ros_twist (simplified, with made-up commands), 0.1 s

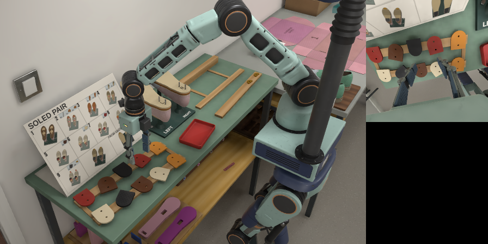R 417 392 103, 0 1 -100, 0 -100 -1, 65. Base. Camera -279 1070 1006, 47 -63 -62, -80 -60 0

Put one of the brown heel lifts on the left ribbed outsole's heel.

twist: {linear: {x: -0.087, y: 0.125, z: -0.129}, angular: {x: 0.00, y: 0.00, z: 0.00}}
gripper: {position: 0.065}
cmd_vel: {linear: {x: 0.000, y: 0.000}, angular: {z: 0.00}}
